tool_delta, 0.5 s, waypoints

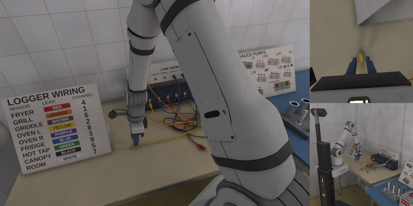R -111 527 464, -13 99 -4, -24 1 97, 27. Base. Camera 568, -3 58 81, 100 5 0

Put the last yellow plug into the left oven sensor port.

R496501526500500499500 B500500500
